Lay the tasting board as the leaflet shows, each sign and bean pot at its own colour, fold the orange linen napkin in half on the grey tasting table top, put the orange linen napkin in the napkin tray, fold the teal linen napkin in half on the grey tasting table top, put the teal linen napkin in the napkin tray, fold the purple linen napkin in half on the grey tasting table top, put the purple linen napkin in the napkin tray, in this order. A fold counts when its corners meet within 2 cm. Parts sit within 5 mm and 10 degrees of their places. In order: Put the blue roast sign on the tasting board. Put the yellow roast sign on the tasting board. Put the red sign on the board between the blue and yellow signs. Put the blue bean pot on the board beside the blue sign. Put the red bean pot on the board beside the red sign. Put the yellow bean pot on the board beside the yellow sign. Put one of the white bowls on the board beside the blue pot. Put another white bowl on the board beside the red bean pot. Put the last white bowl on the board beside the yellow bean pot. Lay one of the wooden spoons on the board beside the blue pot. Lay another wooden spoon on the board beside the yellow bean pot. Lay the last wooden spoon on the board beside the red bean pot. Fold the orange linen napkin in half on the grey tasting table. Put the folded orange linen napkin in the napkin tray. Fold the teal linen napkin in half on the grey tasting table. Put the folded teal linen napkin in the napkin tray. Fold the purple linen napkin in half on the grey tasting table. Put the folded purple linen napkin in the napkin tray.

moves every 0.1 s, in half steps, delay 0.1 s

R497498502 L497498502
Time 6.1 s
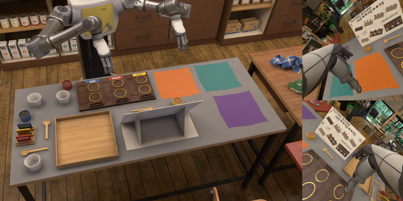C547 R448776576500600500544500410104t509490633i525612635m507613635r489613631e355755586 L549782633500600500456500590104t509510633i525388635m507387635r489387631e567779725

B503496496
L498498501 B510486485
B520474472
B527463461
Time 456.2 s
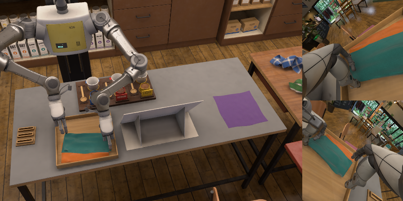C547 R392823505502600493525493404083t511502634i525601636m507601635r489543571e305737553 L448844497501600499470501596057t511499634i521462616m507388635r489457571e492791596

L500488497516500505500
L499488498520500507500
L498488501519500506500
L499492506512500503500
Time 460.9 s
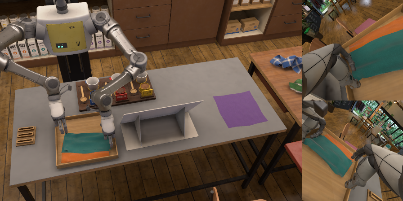C547 R392823505502600493525493404083t511502634i525601636m507601635r489543571e305737553 L449842499496599514471486595058t511499634i521462616m507387635r489457571e491787594

L499498496
L500498497
hold
hold
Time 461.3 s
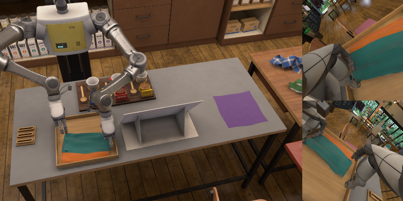C547 R392823505502600493525493404083t511502634i525601636m507601635r489543571e305737553 L449842498496599514471486595058t511499634i521462616m507387635r489457571e490787593

L498498501
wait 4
L498498501
L499498498
L498496497
L498498497
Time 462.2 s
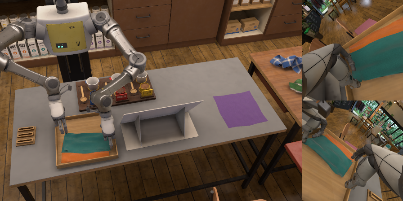C547 R392823505502600493525493404083t511502634i525601636m507601635r489543571e305737553 L449842497496599514471486595058t511499634i521462616m507387635r489457571e490787593

L499498498
hold
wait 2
L500492503t500497500i503479513m500502500
L500484503t501493500i504452519m500505500
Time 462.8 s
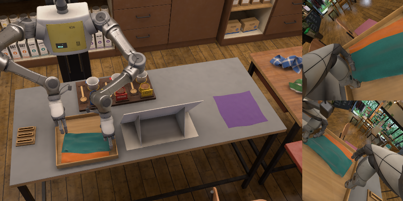C547 R392823505502600493525493404083t511502634i525601636m507601635r489543571e305737553 L449842497496599514471486595058t511499634i521462616m507387635r489457571e489787592

L500478503t502491500i504458515m500508500
L498478504t501493500m500510500
L494474515497502500500t501493500m500510500
L488468524494504499500t501494500m500510500
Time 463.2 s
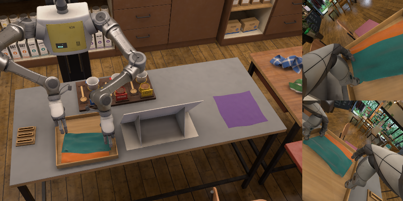C547 R392823505502600493525493404083t511502634i525601636m507601635r489543571e305737553 L449839497496599514471486595069t512491634i525417635m506394635r489457571e489785592

L487466532493506498500m500510500
L483464538493508498500m500511500
L481466539492508499500t500497500i500502500m500501500e524484515
L481466539492508499500t501488499i499506499m500502499r500500498e521488515
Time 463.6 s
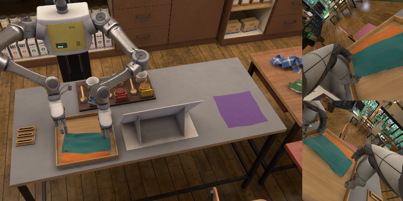C547 R392823505502600493525493404083t511502634i525601636m507601635r489543571e305737553 L446833502498600509474490596057t513485634i526415635m506408635r489457571e494783596

L483464538492508499500t500500501i500499500m500503500r500500501e521488515
L481464539492508499500t499504500r500500501e518492514
L483466538492508499500
L483468535493508498500i500499500
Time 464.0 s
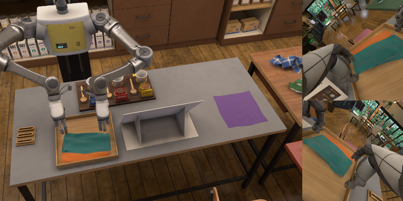C547 R392823505502600493525493404083t511502634i525601636m507601635r489543571e305737553 L442825510500600502480498598051t513482634i526415635m506413635r489457571e500780600

L489476528496506498500
L490480520497504500500
hold
L498496504
